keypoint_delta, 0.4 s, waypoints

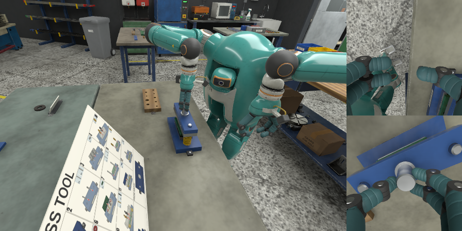R 64 396 644, -2 100 -1, -19 -1 -98, 15, tips 0 -16 144, 12 18 146, -12 14 145. L 277 377 441, 0 100 1, -98 0 -18, 30, tips 0 24 130, 12 -23 131, -12 -23 131. Base. Camera 553, 2 57 82, 100 -3 0

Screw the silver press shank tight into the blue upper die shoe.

R505499499510500478488501527t500521490i500482493m500488495 L500500500t500500500i500500500m500499500 B500500500
